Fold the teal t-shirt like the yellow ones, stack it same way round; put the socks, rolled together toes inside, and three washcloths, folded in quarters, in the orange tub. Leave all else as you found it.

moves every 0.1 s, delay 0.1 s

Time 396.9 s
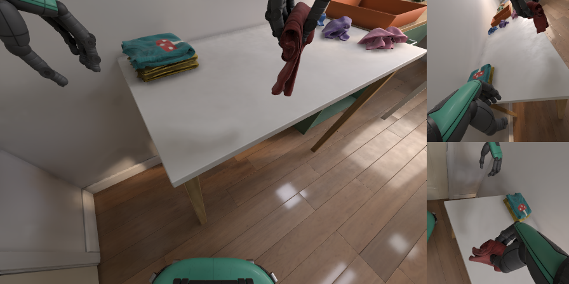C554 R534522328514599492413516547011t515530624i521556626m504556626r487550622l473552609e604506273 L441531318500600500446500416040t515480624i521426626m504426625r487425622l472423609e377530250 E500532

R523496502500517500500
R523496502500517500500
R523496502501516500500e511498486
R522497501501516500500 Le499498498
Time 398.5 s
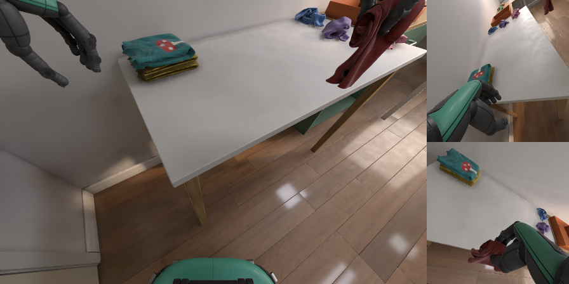C554 R567519330503599486477514596011t515530624i521556626m504556626r487550622l473552609e618508256 L441531318500600500446500416040t515480624i521426626m504426625r487425622l472423609e377530249 E500532

R508500500500505500500
R504500500500503500500
hold
hold
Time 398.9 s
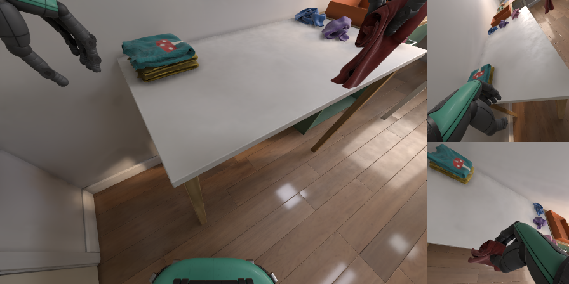C554 R570519331502599486483514597011t515530624i521556626m504556626r487550622l473552609e618508255 L441531318500600500446500416040t515480624i521426626m504426625r487425622l472423609e377530249 E500532

hold
hold
B501497501
B502493502
B504488504
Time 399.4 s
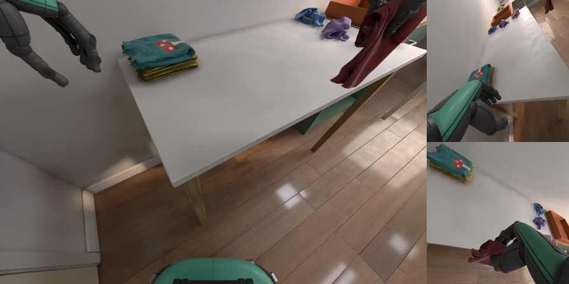C554 R569519331502599486483514597011t515530624i521556626m504556626r487550622l473552609e619508255 L441531318500600500446500416040t515480624i521426626m504426625r487425622l472423609e378530249 E500532

B505483505
R502500500 B507478507
B508474508
B510470509
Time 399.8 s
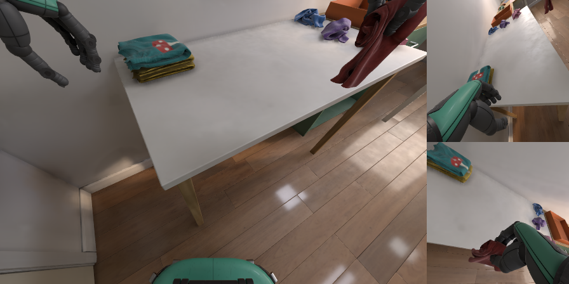C554 R570519331502599486482514597011t515530624i521556626m504556626r487550622l473552609e619508255 L441531318500600500446500416040t515480624i521426626m504426625r487425622l472423609e378530249 E500532

B511466510
B512461512
B513457513
B515454514
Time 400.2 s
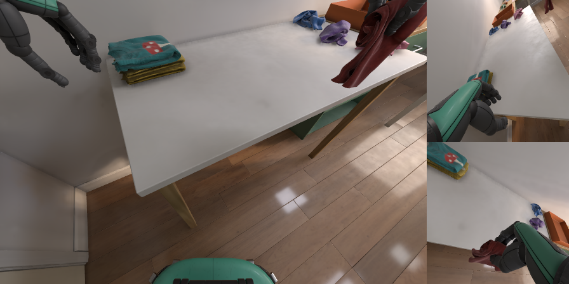C554 R570519331502599486482514597011t515530624i521556626m504556626r487550622l473552609e621508256 L441531318500600500446500416040t515480624i521426626m504426625r487425622l472423609e380530249 E500532

B516451515
B517447516
B518444517
B519442518
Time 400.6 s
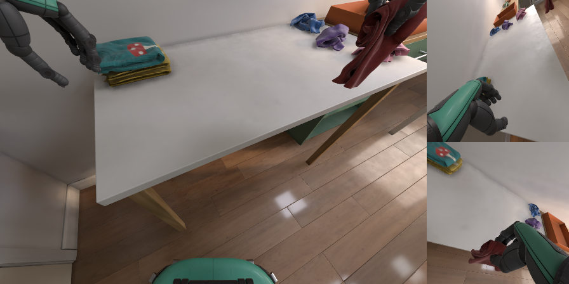C554 R570519331502599486483514597011t515530624i521556626m504556626r487550622l473552609e619508255 L441532318500600500446500416040t515480624i521426626m504426625r487425622l472423609e378530249 E500532

B520439519
B520436519
B521434520
B522433520
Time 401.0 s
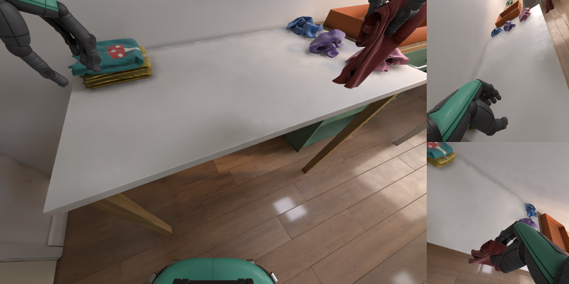C554 R570519331502599486482514597011t515530624i521556626m504556626r487550622l473552609e619508255 L441531318500600500446500416040t515480624i521426626m504426625r487425622l472423609e378530249 E500532

B523431521
B523430521
B523429522
B523429522
